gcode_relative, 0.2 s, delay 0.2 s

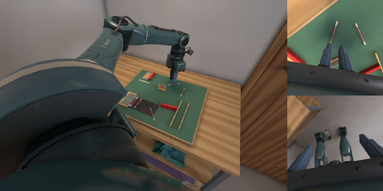R 338 -98 261, 0 0 -100, 0 -100 0, 110. L 523 489 70, -1 -1 -100, -27 -96 1, 17. Base. Head 58 43. Camera 74 70 502, 39 62 -68, 85 -53 0

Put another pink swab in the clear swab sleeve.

T2 G91 G1 X2.7 Y0.3 Z-0.2 A0.2 B0.1 C-0.5 S16.8
